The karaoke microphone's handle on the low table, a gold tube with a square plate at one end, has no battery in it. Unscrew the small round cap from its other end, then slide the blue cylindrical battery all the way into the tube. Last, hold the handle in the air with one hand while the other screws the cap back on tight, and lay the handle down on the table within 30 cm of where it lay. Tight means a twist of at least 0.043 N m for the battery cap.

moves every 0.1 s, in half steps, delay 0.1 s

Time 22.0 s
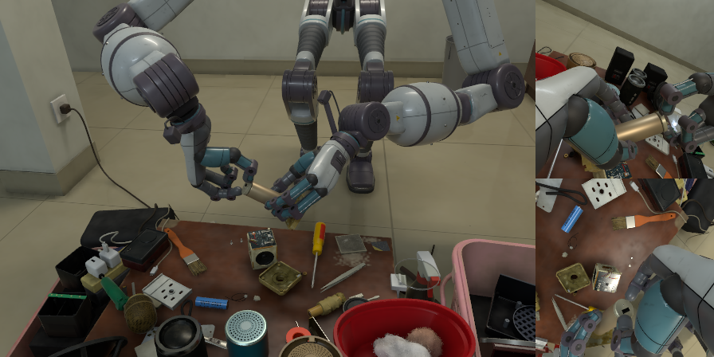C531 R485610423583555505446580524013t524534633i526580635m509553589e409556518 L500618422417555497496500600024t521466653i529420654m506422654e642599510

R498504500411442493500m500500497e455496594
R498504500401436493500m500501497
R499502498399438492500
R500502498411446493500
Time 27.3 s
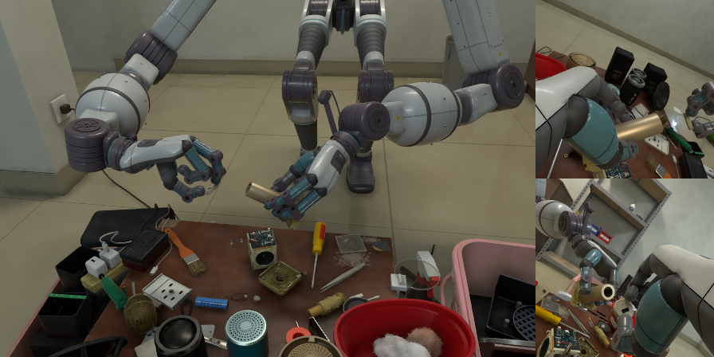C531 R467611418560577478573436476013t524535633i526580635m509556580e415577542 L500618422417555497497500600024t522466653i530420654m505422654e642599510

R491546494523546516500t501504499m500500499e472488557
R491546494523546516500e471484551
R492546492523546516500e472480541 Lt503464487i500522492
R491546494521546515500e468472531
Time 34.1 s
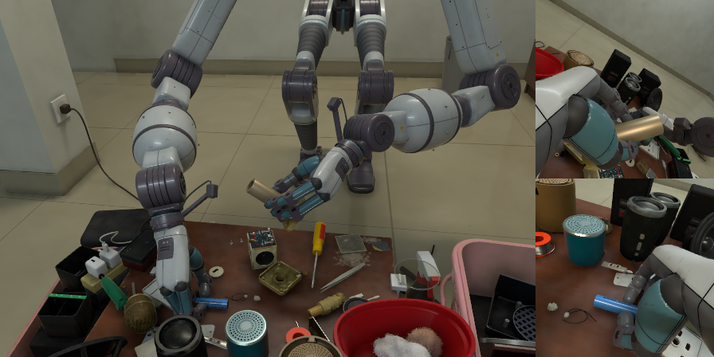C531 R461659391534594494482500402003t524540632i527572634m509554592e434589532 L500618422410544497497500600024t522466653i531420654m506422654e642601515

Rt502519491m500500496
Rt502521490i504481489m500500496
Rm500500496
Rm500500496
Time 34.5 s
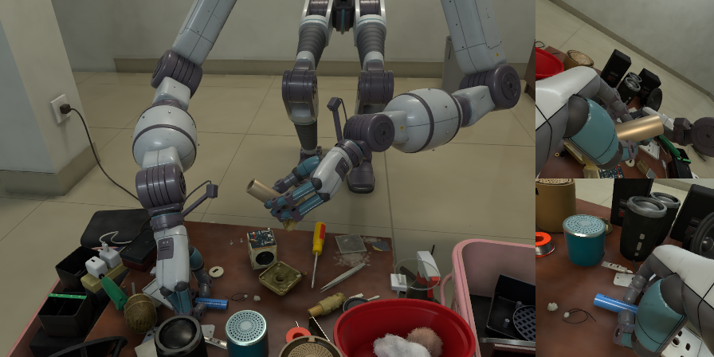C531 R461659391534594494482500402001t525541633i527572635m509554586e434589532 L500618422410544497497500600024t522466653i531420654m506422654e642601515

Rm500500496
R500498500
R500482500i504480488m500501497
R500458502
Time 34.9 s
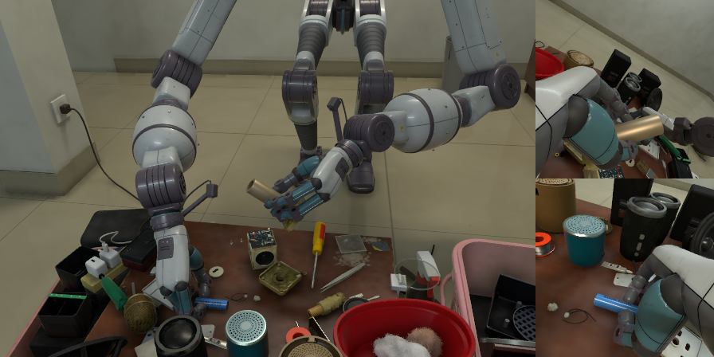C531 R461658391534594495482501402001t525542633i527572635m509554581e433589532 L500618422410544497497500600024t522466653i531420654m506422654e642601515

R499422504497500503500
R503394511494496509500m500501498
R508384527487490520500 Lt504464487i498522491
R510390544483484529500
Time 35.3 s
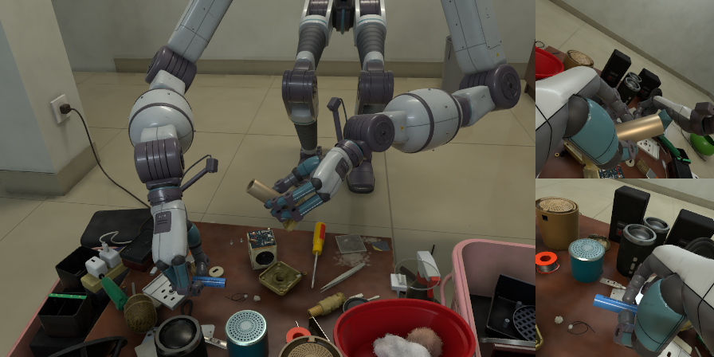C531 R461639393527596490485494401002t525542633i528572635m509555579e427586537 L500618422410544497497500600024t522466653i530420654m506422654e642601515

R512398554479480534500
R513404557479478538500e450474556
R515408557477478538500e450472554
R515410557477478538500e454470553
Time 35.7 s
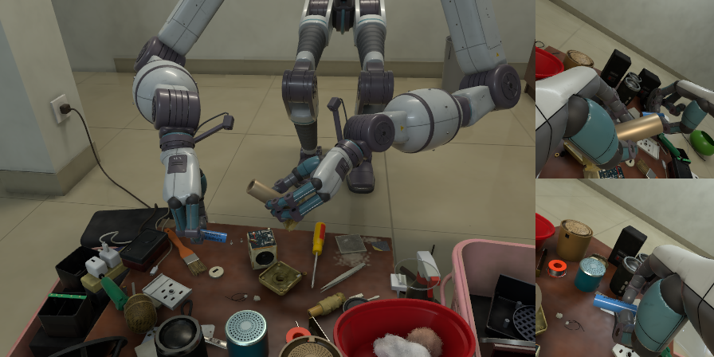C531 R463619404504597477502477403002t525542633i528572635m509556579e418582549 L500618422410544497497500600024t522466653i529420654m506423654e642601515

R513410559477478538500e457470551
R513410557476478540500e460468548
R519418558476480540500e464470547
R526430554479480538500
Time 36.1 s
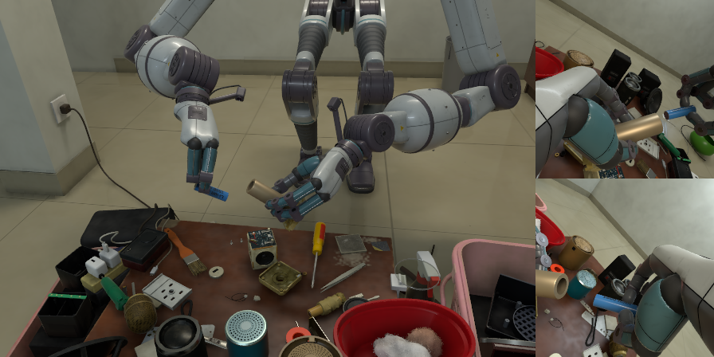C531 R465600415483590460524464410002t525542633i528572635m509556579e410576559 L500618422410544497497500600024t522466653i529420654m506423654e642601515

R538470540486486525500
R543508519
R540528505500498502500
R525520500
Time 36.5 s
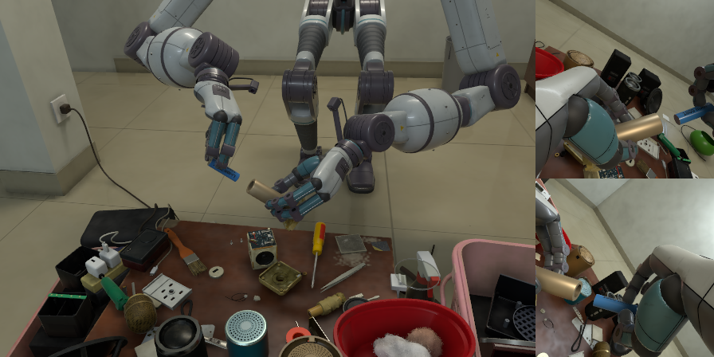C531 R472598420476585453534462414002t525542633i528572635m509556579e411578562 L500618422410544497497500600024t522466653i529420654m506423654e642601515

R513510499
hold
hold
hold
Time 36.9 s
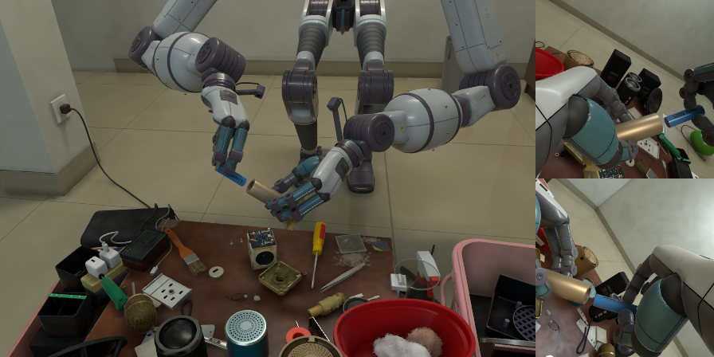C531 R473600420476585453534462414002t525542633i528572635m509556579e413579562 L500618422410544497497500600024t522466653i529420654m506423654e642601515

R504500499497500497500
R506502499493500494500
R508506500493502494500
R508506500
R507506498
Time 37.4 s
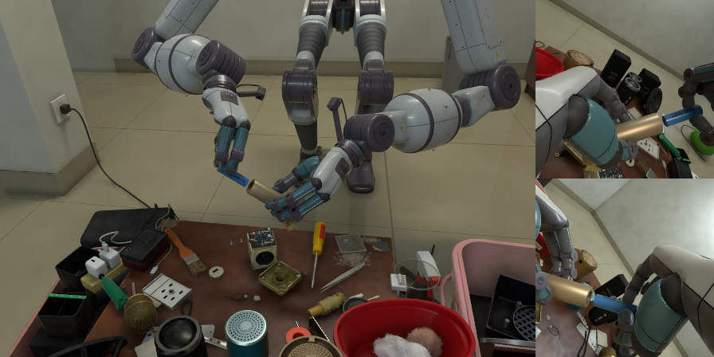C531 R475600419478584450532458415002t525542633i528572635m509556579e415582564 L500618422410544497497500600024t522466653i529420654m506423654e642601515

R504504499
hold
hold
hold
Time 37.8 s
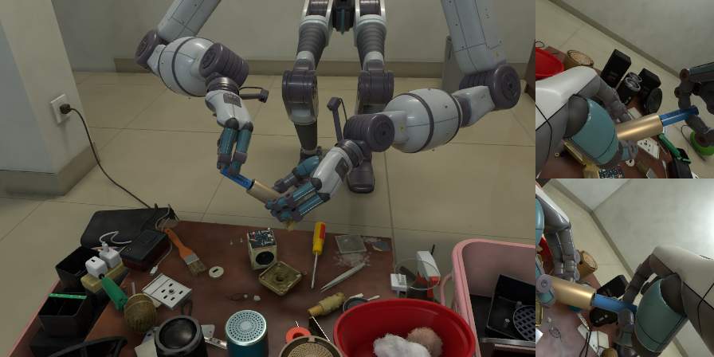C531 R476601419478583450532458415002t525542633i528572635m509556579e416582564 L500618422410544497497500600024t522466653i529420654m506423654e642601515

hold
R502502500502500500500
R504504501
R506504501
R508506502 Lt503464487i500522492m501514494
R508506500
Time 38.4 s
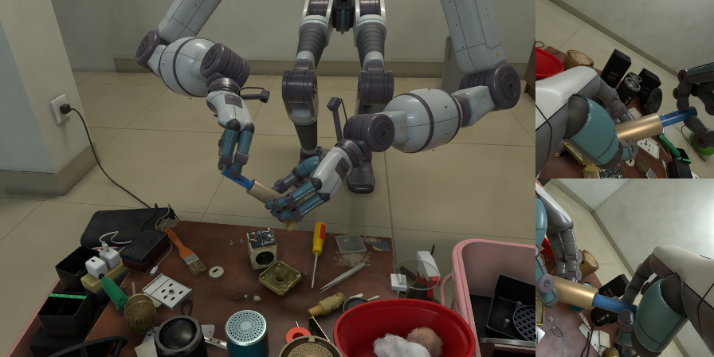C531 R476602419478584450532458415002t525542633i528572635m509556579e416583563 L500618422410544497497500600024t522466653i529420654m506423654e642601515

R508508500
R508506500
R510508502
R510508502
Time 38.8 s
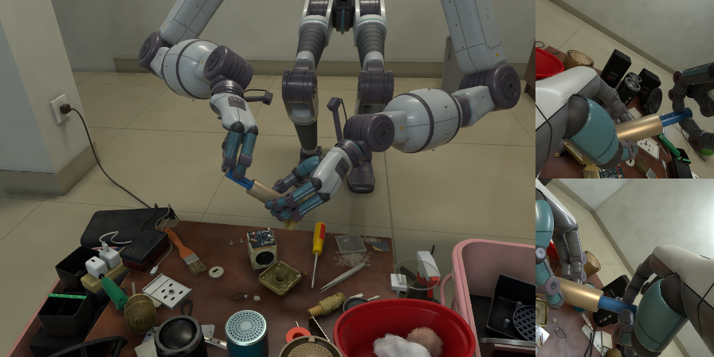C531 R478603420478584450532458415002t525542633i528572635m509556579e418584563 L500618422410544497497500600024t522466653i530420654m507423654e642601515

R510508500
R510506500
R510508500
R510508502
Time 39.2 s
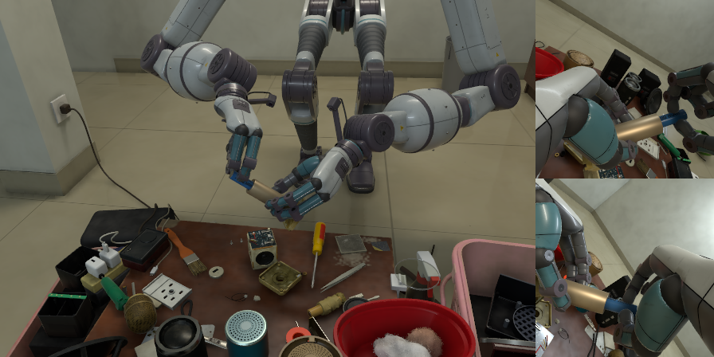C531 R480604420478584450532458415002t525542633i528572635m509556579e420586563 L500618422410544497497500600024t522466653i530420654m507423654e642601515

R508508500
R508506500
R508506500
R510506500
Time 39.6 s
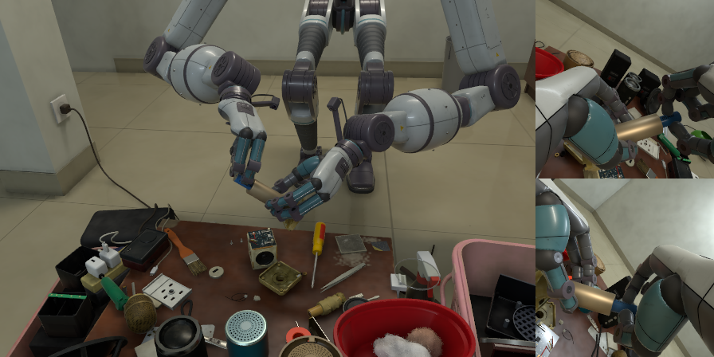C531 R482606420478584450532458415002t525542633i528572635m509556579e422587564 L500618422410544497497500600024t522466653i530420654m507423654e642601515

R508506500
hold
hold
hold
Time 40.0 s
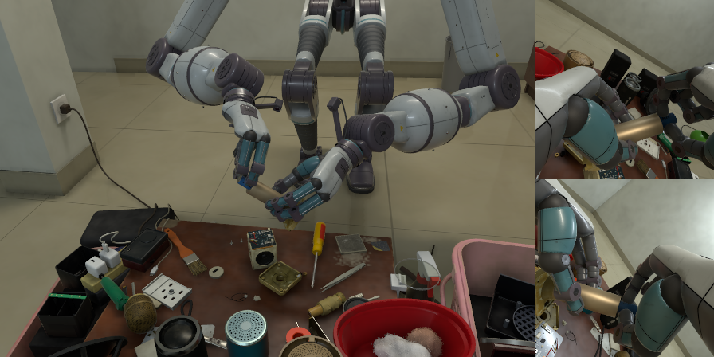C531 R483607420478584450532458415002t525542633i528572635m509556579e423588564 L500618422410544497497500600024t522466653i530420654m507423654e642601515

Rt501510495i501489494
Rt500499500i500499500
Ri500501500
hold
Rt500500499i500501500
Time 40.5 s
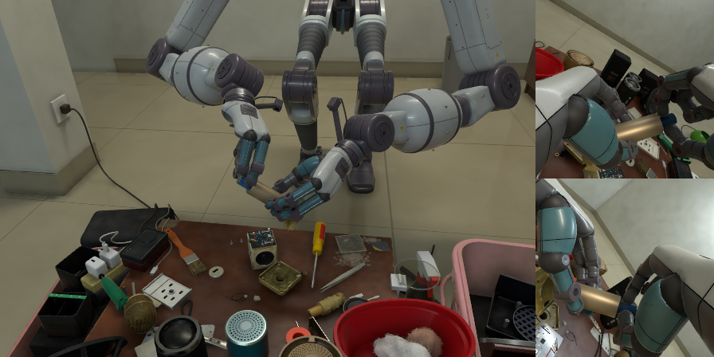C531 R483607420478584450532458415004t525540633i528573636m509556579e423588564 L500618422410544497497500600024t522466653i530420654m507423654e642601515

Rt500499500i500501500
Rt500495500i500505500m500500501
Ri499506499m500499506
Rt500498500m500498509
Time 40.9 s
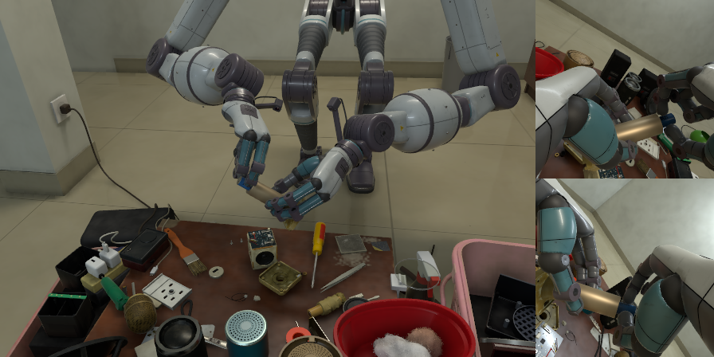C531 R483607420478584450532458415007t525538633i528575636m509556579e423588564 L500618422410544497497500600024t522466653i530420654m507423654e642601515

Rt500501500m500498509
R492494500t500497500i499504500m500500507
R476480498t500493500i499507500m500501505
R454474495504502499500t500492501i499508500e458464494
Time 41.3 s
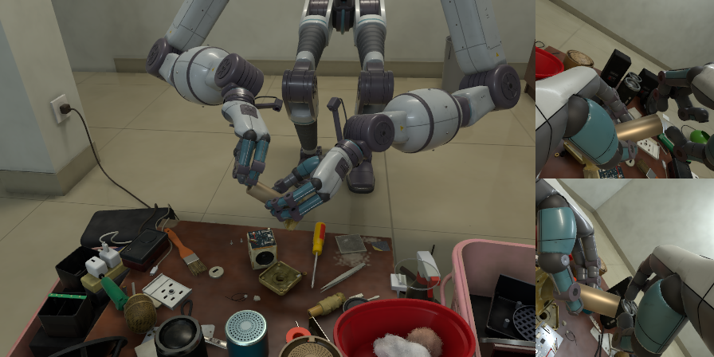C531 R483607420478584450532458415011t525535633i526581635m509553590e422588564 L500618422410544497497500600024t522466653i530420654m507423654e642601515

R434480490510504494500t500495500e447454487
R432516482520510486500m500500501e462464479
R444564474532518479500e490488465
R459602472539522476500
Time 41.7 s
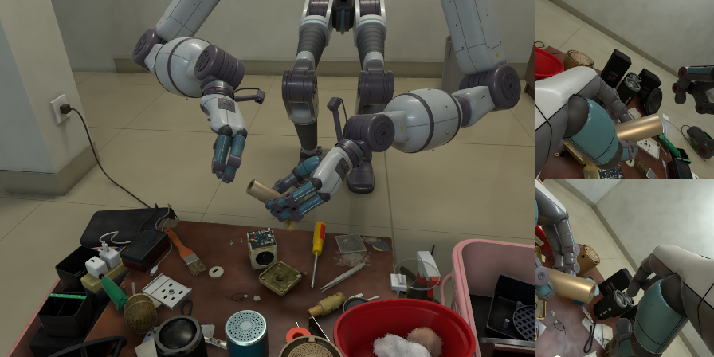C531 R472605418480588457528463411023t524528633i525588635m509554592e414581561 L500618422410544497497500600024t522466653i530420654m507423654e642601515

R468620472541522475500 L500500500
R477624476537520476500
R483626484531518481500
R492618492524514485500
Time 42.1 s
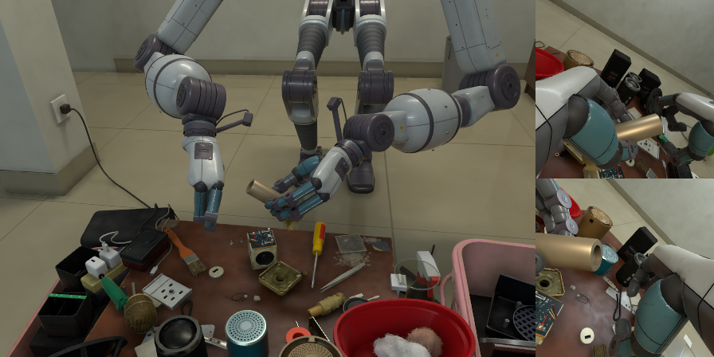C531 R465628414491598485509485401023t524528633i525589635m509554593e419584552 L500618422411545497497500600024t522466653i530420654m507423654e642601515

R495600497517510490500e527518482
R499574498510506494500 L500500502
R499550498505504495500
R502528500503502497500
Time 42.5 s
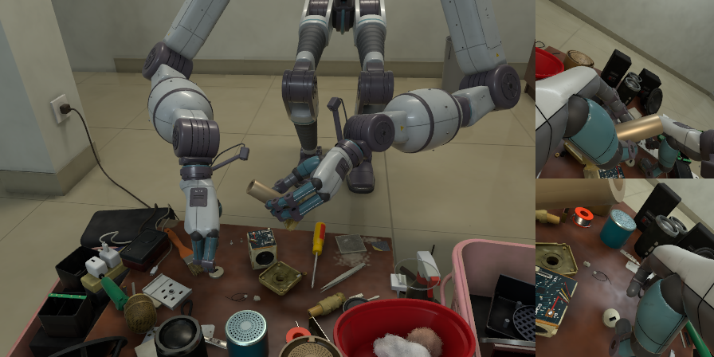C531 R464650413499600499501499400023t524528633i525589635m509554593e426588547 L500618422411545497497500600024t522466653i530420654m507423654e642601515

R500512500
hold
hold
hold
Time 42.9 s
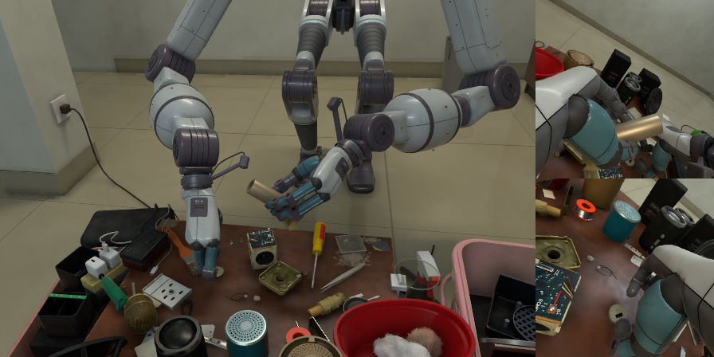C531 R464653413501600500500500400023t525528633i525589635m509554593e426589547 L500618422410544497497500600024t522466653i530420654m507423654e642601515

R498506500t500501500i500499500
R499512498501502502500t500503499i500497499m500500498
R499520498t500501500i500499500m499500500
R500520498m500500501
R498518500m500500501
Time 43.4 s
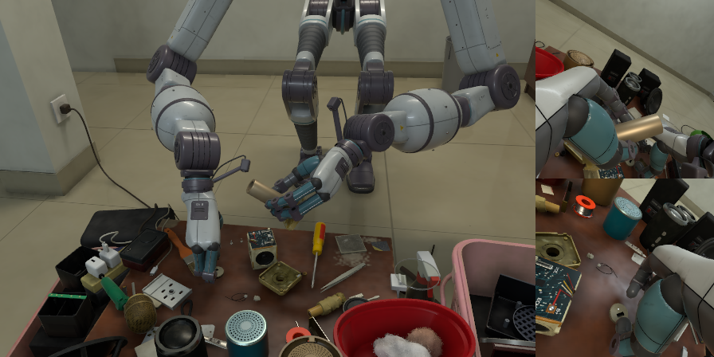C531 R464655412500600501499501400021t525530633i525587635m508554592e428589547 L500618422410544497497500600024t522466653i530420654m507423654e642601515

R500514500
R500510500
R502506500
hold
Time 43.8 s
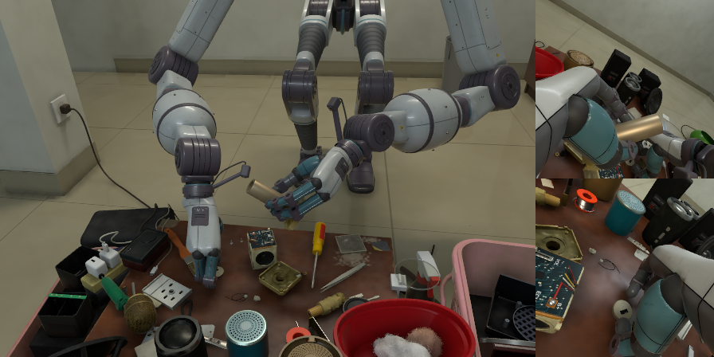C531 R464658412500600501499501400021t524529633i525587635m508554593e428590547 L500618422410544497497500600024t522466653i530420654m507423654e642601515

R500500500
Rt500501500i500499500
Rt499505500i500495500
hold
Rt500504500i501495500
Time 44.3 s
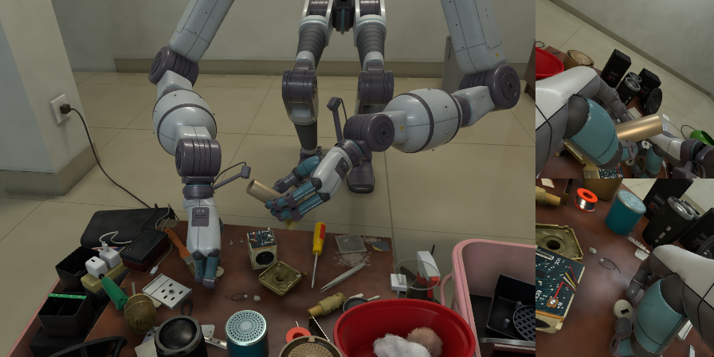C531 R464658412500600501499501400019t524531633i525585635m508554593e429590547 L500618422410544497497500600024t522466653i530420654m507423654e642601515

Ri500495500
Ri500496500 Lt505464487m499514494
Rt500498500i500500501
Rt500500499i500499499m500500499
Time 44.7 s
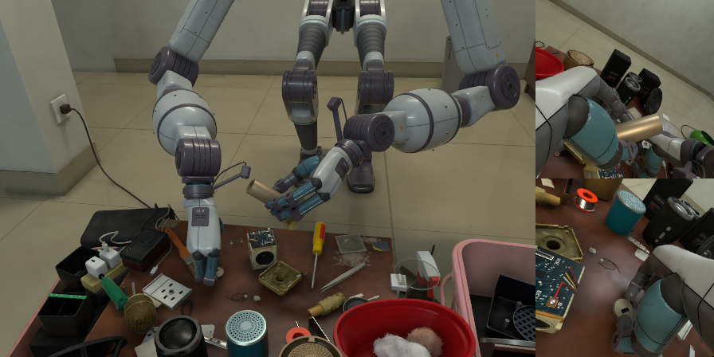C531 R464658412500600501499501400013t524534633i526580635m508554593e429590547 L500618422410544497497500600024t522466653i529420654m506423654e642601515

Rt500501499i500498499m500500497
Rt501504499i501496498m500499496
Ri501496499m500500496
Rt500504499i501495499m500500496
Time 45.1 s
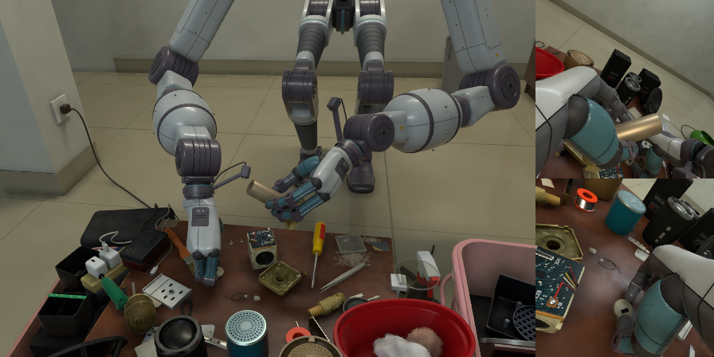C531 R464658412500600501499501400012t524534633i526579635m508554590e429590547 L500618422410544497497500600024t522466653i529420654m505423653e642601515

Rt500505498i501494498m500500496
Rm500500496
R500500500m500500496
R500498500
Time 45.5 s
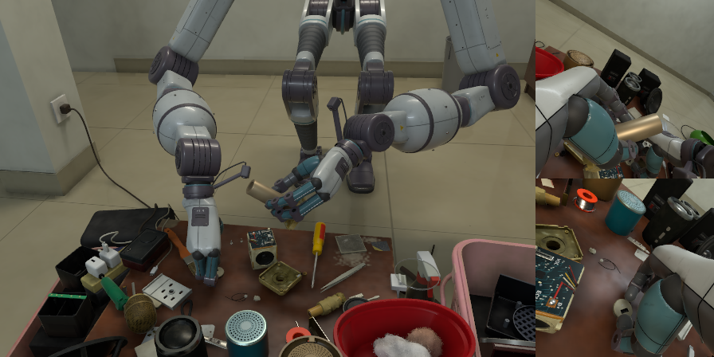C531 R464658412500600501499501400012t524534633i526579635m508554584e429590547 L500618422410544497497500600024t522466653i529420654m505423653e642601515

R500492500m500500496
R500484500
R500476500496496499500
R500470500495490497500m500502498 Lt503464487m501513495
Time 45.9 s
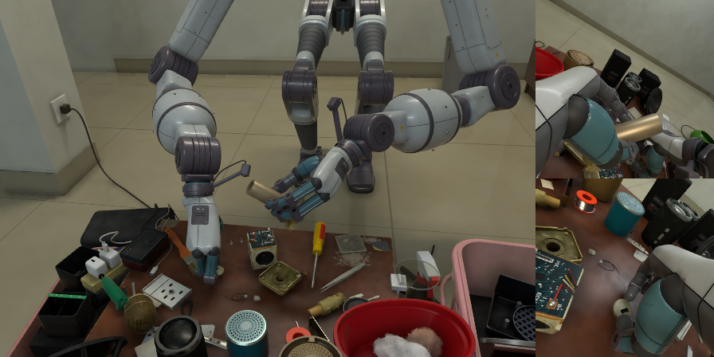C531 R464657412500600501499501400012t524534633i526579635m509554580e428590547 L500618422410544497497500600024t522466653i529420654m505423653e642601515

R498458501492480492500
R496440501486470488500
R497428503483462486500
R499420504481456483500e418424507
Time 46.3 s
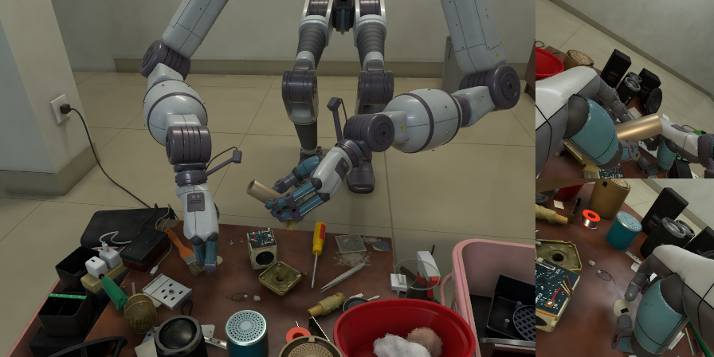C531 R464646412505600493515493401013t524534633i526579635m508556578e418582550 L500618422410544497497500600024t521466653i529420654m505423654e642601515

R501424506479452483500e421418504
R502430509478452480500e445440507
R506440510478452478500e471468509
R506444510480452479500e489488503
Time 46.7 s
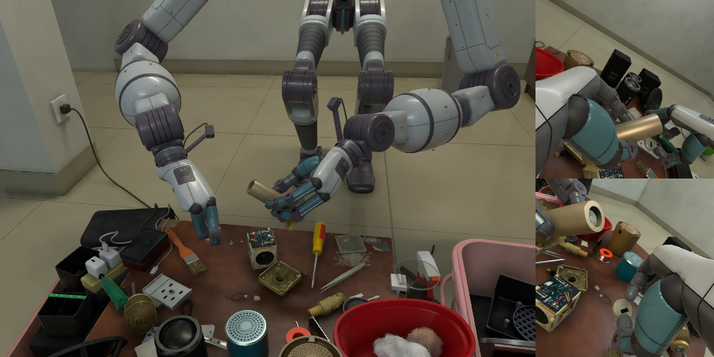C531 R465631414519597483544476413013t524534633i526579635m508556578e406570551 L500618422410544497497500600024t521466653i529420654m505423654e642601515

R508446508480452481500 L500500498
R510448509478452480500
R512450509478452480500
R512450509480450481500
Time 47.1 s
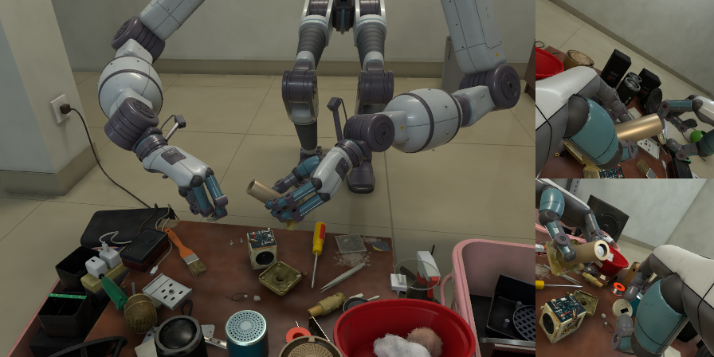C531 R468620415537590478565458437013t524534633i526579635m508556578e408572550 L500618422410544497497500600024t521466653i529420654m505423654e642601515

R513450507480450481500
R511450507478450480500
R513452507479452483500
R511450507479452483500e522500435
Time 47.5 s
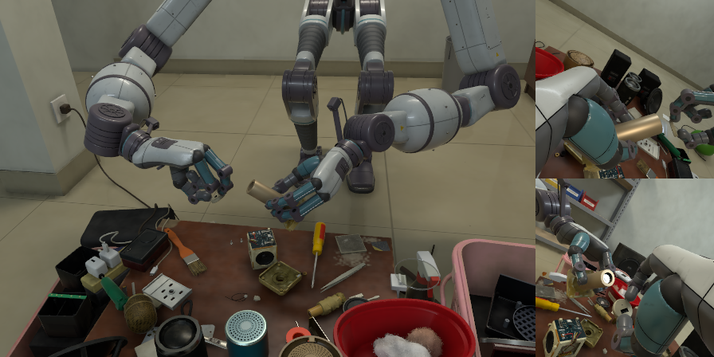C531 R470611417552583480575444464013t524534633i526579635m508556578e412575544 L500618422410544497497500600024t521466653i529420654m505423654e642601515

R515454508479450483500e524496428
R517458506479450483500
R526472504481450483500
R536494503481450483500e539492413
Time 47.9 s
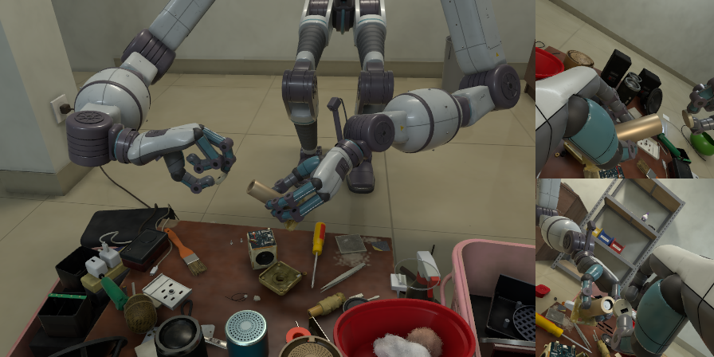C531 R474602419567574488574433499013t524534633i526579635m508556578e417575532 L500618422410544497497500600024t521466653i529420654m505423654e642601515

R545514501483454486500e544494418
R545528501486464490500e545500433
R537528501491476494500e540504452
R525522500495484497500e528502470
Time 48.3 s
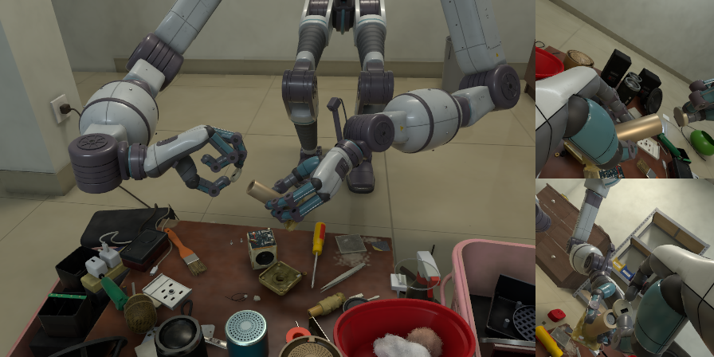C531 R482603420576566500563428529013t524534633i526579635m508556578e426575517 L500618422410544497497500600024t521466653i529420654m505423654e642601515

R513510499
R506504499500496500500 L500500502
hold
Lt502464487i500522493m502514494
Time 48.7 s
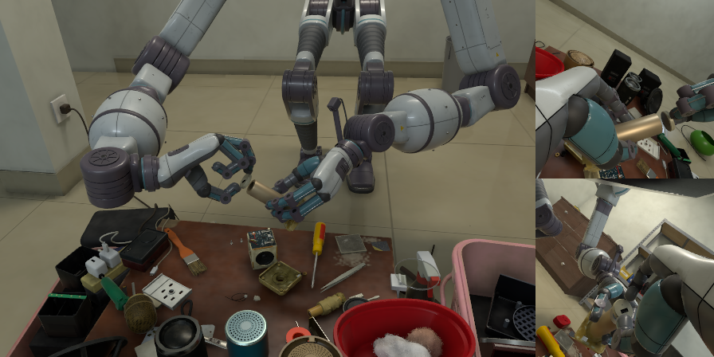C531 R485605420577564504559427535013t524534633i526579635m508556578e430575513 L500618422410544497497500600024t521466653i529420654m505423654e642601515

R500500500
hold
R502504499498502501500
R505510497496502501500
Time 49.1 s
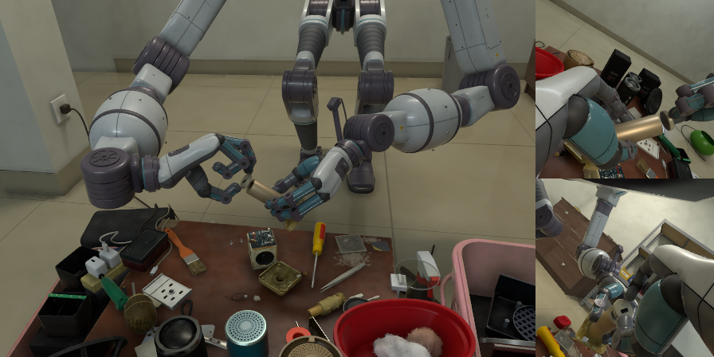C531 R485606420577564504559427535013t524534633i526579635m508556578e430575513 L500618422410544497497500600024t521466653i530420654m506422654e642601515

R505510497
R504506499498502500500
R504504501
R504504501502502500500
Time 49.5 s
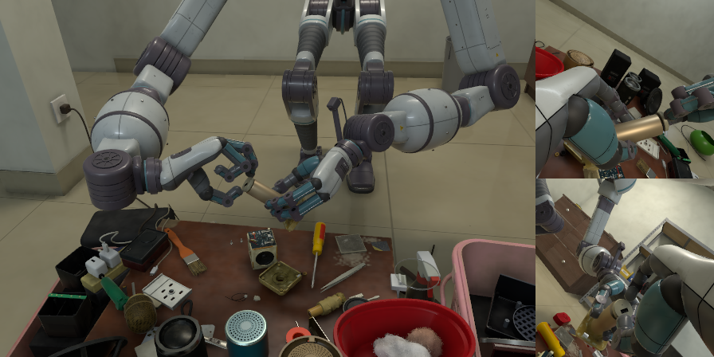C531 R486607420576564502560428536013t524534633i526579635m508556578e430576513 L500618422410544497497500600024t521466653i530420654m506422654e642601515

R502504499518514500500
R500504498539530501500
R500504502563552503500e465518578 L498498501
R500504500581568505500
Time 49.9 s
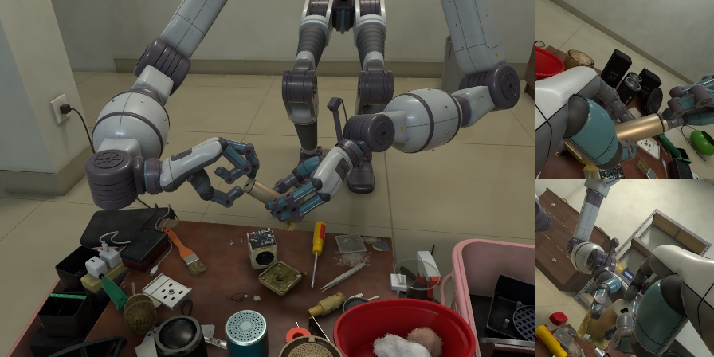C531 R486608420576565503564424514013t525534633i526579635m508556578e427578521 L500618422410544497496500600024t521466653i530420654m506423654e642601515

R497506503592576504500
R497504503590576503500e431486615 Lt504465487i500522492m500515493
R497504503582570503500 L498498500
R499502504571564503500
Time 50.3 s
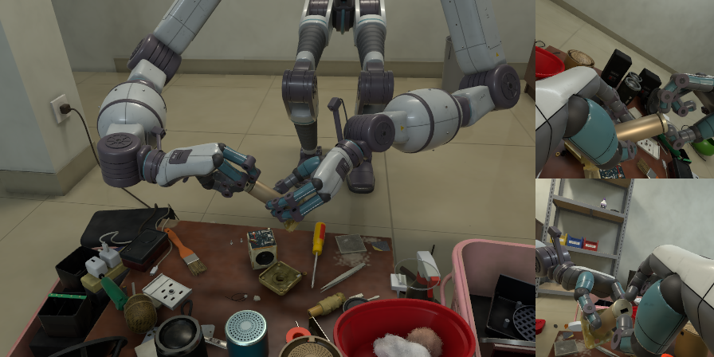C531 R486609420575566506555443439013t524534634i526579635m508556578e414575541 L500618422410544497497500600024t521466653i530420654m506423654e642601515

R501504506564558501500e431436549
R501502506553548502500
R499502504547540503500
R501502504543536502500
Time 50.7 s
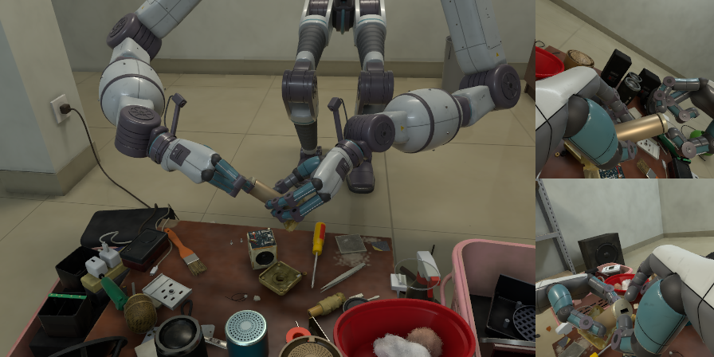C531 R485609420576564507530474408013t524534634i526579635m508556578e404565547 L500618422410544497497500600024t521466653i530420654m505423654e642601515

R501502504541536502500
R501500504540534504500
R501500504540532504500
R501502504540532504500
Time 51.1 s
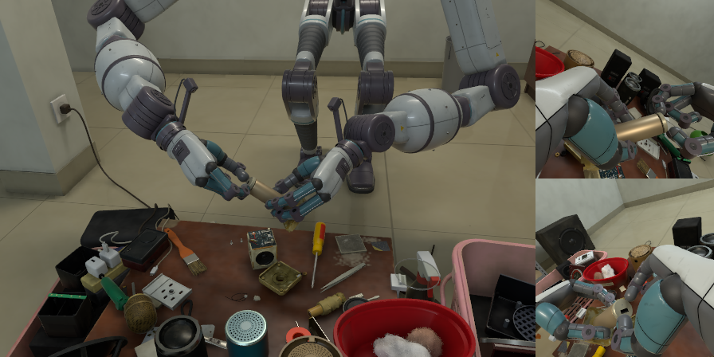C531 R485609421577563506503506400013t524534634i526579635m508556578e394549544 L500618422410544497497500600024t521466653i530420654m505423654e642601515

R503502505540532504500e495486488
R503500503542534504500e507512496 Lt505464487
R501500502550540504500
R501500502556544505500
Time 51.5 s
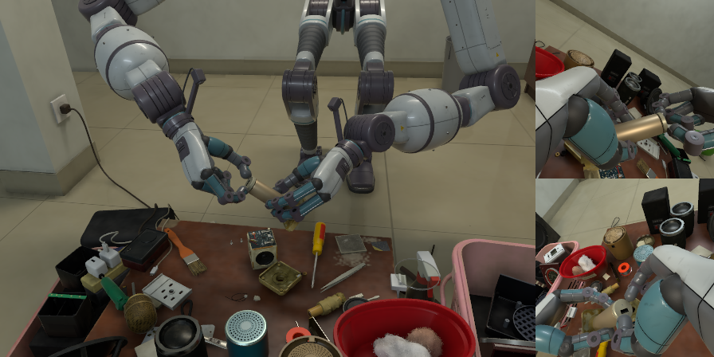C531 R485609422578562506483530406013t524534634i526579635m508556578e393548543 L500618422410544497497500600024t521466653i530420654m505423654e642601515

R503498503563548505500
R505498503575558506500
R505498503587568506500
R506496501595572506500e543504399
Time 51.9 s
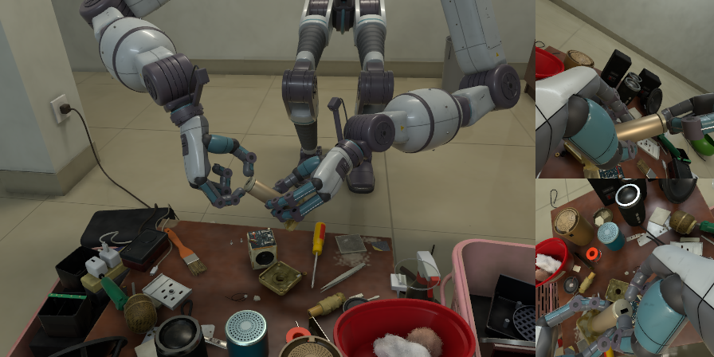C531 R485609422579561505455565439013t524534634i526579635m508556578e396549536 L500618422410544497497500600024t521466653i530420654m505423654e642601515

R506496501593570506500
R506496499579558507500
R506498501560540506500
R504498499534520504500 L498498501
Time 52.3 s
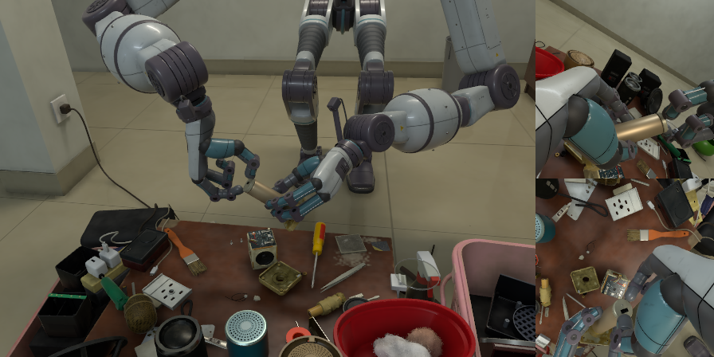C531 R486608423580560502440579512013t524534633i526579635m508556578e404550519 L500618422410544497496500600024t521466653i530420654m505423654e642601515

R502500499514506501500
R502500500504500501500
hold
hold
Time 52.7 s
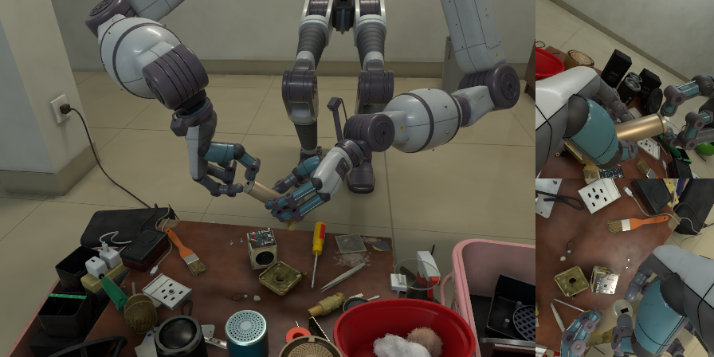C531 R486608423579561504441575529013t524535633i526579635m508556578e407550515 L500618422411544497496500600024t521466653i530420654m505423654e642601515

R502500499t500503499i500497499 L500498500
Rt499500500i500499500
Rt500499500i500501500
hold
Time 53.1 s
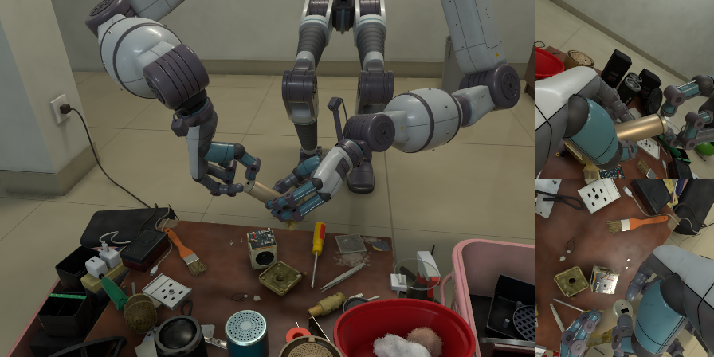C531 R486608423579561504441575529013t524534633i526580635m508556578e407550514 L500618422410544497497500600024t521466653i530420654m505423654e642601515

Rt501498500i500502500
Ri500502500
Rt500498500i500503500
Rt500499500
R500500500490492500500t500498500i500503500m500500501 L500500500
